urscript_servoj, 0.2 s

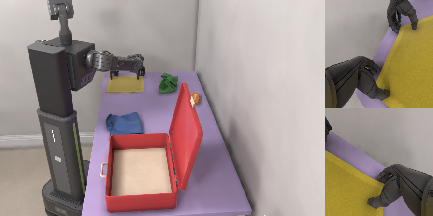R joints 67 9 -79 39 59 -42 19, 699 -80 14, -3 -1 -100, 96 28 -3, 53, tips 13 6 104, 18 72 105, 3 72 105, -11 72 102, -23 74 92. L joints 59 25 -77 77 33 -61 57, 616 88 14, -4 0 -100, -100 6 4, 52, tips 12 -7 104, 18 -72 105, 3 -72 105, -11 -72 102, -23 -74 92. Torso joints 691. Base. Camera -1319 -1230 1097, 78 37 -51, 43 -90 0
servoj([1.1643, 0.1642, -1.3841, 0.6753, 1.0318, -0.7360, 0.3322]) # right
rq_move(87) # right
set_thumb([0.013, 0.006, 0.104]) # right
set_index([0.018, 0.072, 0.105]) # right
set_middle([0.003, 0.072, 0.105]) # right
set_ring([-0.011, 0.072, 0.102]) # right
set_little([-0.023, 0.074, 0.092]) # right
servoj([1.0224, 0.4301, -1.3418, 1.3477, 0.5840, -1.0635, 0.9946]) # left
rq_move(89) # left
set_thumb([0.012, -0.007, 0.104]) # left
set_index([0.018, -0.072, 0.105]) # left
set_middle([0.003, -0.072, 0.105]) # left
set_ring([-0.011, -0.072, 0.102]) # left
set_little([-0.023, -0.074, 0.092]) # left
set_torso([0.691])
set_base([0.000, 0.000, 0.0000])

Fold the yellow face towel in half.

servoj([1.1587, 0.1510, -1.3810, 0.6469, 1.0386, -0.7238, 0.3146]) # right
rq_move(89) # right
set_thumb([0.012, 0.006, 0.104]) # right
set_middle([0.003, 0.073, 0.105]) # right
set_ring([-0.011, 0.073, 0.102]) # right
servoj([1.0174, 0.4248, -1.3435, 1.3347, 0.5800, -1.0544, 0.9937]) # left
rq_move(90) # left
set_index([0.018, -0.071, 0.105]) # left
set_little([-0.023, -0.075, 0.092]) # left
set_base([0.000, 0.000, 0.0003])
